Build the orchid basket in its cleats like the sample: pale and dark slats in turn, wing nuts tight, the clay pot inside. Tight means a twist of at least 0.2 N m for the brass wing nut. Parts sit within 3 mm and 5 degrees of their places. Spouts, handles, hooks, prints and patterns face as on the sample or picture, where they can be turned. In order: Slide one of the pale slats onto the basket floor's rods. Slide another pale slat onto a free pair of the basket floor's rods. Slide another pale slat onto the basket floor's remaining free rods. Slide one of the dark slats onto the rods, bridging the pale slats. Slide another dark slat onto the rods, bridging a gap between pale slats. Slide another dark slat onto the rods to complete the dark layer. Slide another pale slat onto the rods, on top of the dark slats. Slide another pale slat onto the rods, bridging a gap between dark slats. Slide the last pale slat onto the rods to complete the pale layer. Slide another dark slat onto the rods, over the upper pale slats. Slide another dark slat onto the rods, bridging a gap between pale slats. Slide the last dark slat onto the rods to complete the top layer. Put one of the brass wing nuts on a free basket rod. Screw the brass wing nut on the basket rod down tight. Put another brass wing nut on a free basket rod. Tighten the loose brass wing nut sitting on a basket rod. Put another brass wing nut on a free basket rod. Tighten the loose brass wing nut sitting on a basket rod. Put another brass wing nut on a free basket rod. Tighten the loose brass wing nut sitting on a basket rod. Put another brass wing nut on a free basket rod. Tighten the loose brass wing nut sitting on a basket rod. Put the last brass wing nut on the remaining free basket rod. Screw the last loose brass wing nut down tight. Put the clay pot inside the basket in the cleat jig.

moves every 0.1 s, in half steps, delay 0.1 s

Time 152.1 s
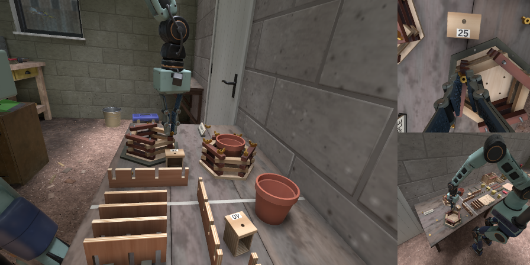C522 R481556399500600501411501455011e436417368

R498502499500604500500
R498502499500604500500
R500502500498600499500
R499502502498574499500
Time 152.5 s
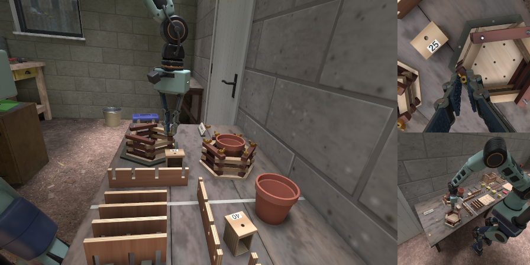C522 R481556400501600501408500539011e427421374

R499502502500542500527
R500502500500498500500
R500500500498458499500
R500498500500424500500
